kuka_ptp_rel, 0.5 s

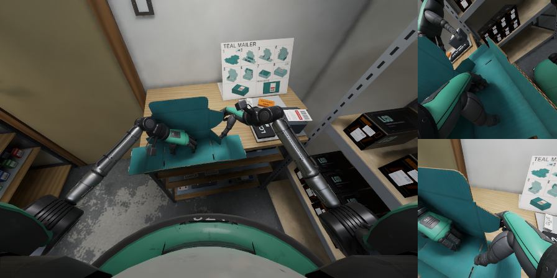R joints 16 23 -23 104 48 -61 25, 477 -41 950, -12 58 -80, 98 21 1, 83, tips 15 -2 125, 21 96 125, 4 96 125, -12 97 121, -27 94 107. L joints 19 30 -31 91 65 -71 -58, 425 115 837, 0 0 -100, -18 98 0, 72, tips 15 -3 124, 21 -90 126, 4 -89 125, -13 -91 122, -27 -93 108. Torso joints 361. Base. Head 0 53. Camera 85 -1 1409, 59 0 -81, 0 -100 0

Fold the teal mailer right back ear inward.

R: PTP_REL {A1 3.04, A2 -1.24, A3 -0.50, A4 -4.10, A5 0.74, A6 0.19, A7 -1.35}
R: GRIP(83.0)
L: PTP_REL {A1 0.02, A2 -0.01, A3 0.01, A4 -0.07, A5 0.03, A6 0.00, A7 -0.05}
L: GRIP(71.9)
L: SET_index({index_x -0.4, index_y -0.9, index_z -1.1})
L: SET_middle({middle_x -0.2, middle_y -1.0, middle_z 0.5})
